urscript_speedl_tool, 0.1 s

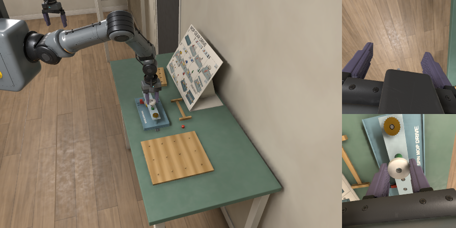R -100 941 1207, 0 100 0, -96 0 -28, 39. L -668 695 1618, 0 100 0, 98 0 -18, 94. Base. Camera 1067, 0 65 76, 100 0 0

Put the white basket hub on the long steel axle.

speedl(in_tool([0.000, 0.000, 0.000, 0.00, 0.00, 0.00]), a=5) # right
rq_move(251) # right
speedl(in_tool([0.000, 0.000, 0.000, 0.00, 0.00, 0.00]), a=5) # left
rq_move(0) # left
set_base([0.000, 0.000, 0.00])
